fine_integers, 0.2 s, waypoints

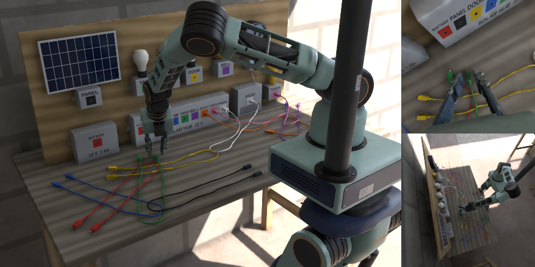R 563 241 38, 40 -13 -91, -31 -95 0, 32. Base. Camera -566 803 684, 75 -50 -43, -56 -83 -3
56270,24071,3831,29671,-4722,6551,3188,0,0,0

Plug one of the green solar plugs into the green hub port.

56271,24212,2931,29721,-4721,6542,3188,4,-5,1
